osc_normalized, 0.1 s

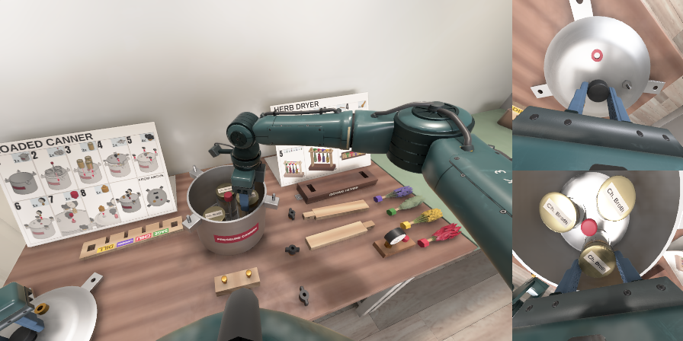R 497 -4 144, 1 0 -100, 97 -24 1, 60. L 236 452 57, -1 1 -100, -67 74 2, 35. Base. Camera 113 -5 572, 75 -4 -65, -6 -100 0

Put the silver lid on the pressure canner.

[0.000, 0.001, -0.017, 0.000, 0.000, 0.000, 0.08, 0.000, 0.000, 0.000, 0.000, 0.000, 0.000, 1.00, 0.000, 0.000, 0.000]
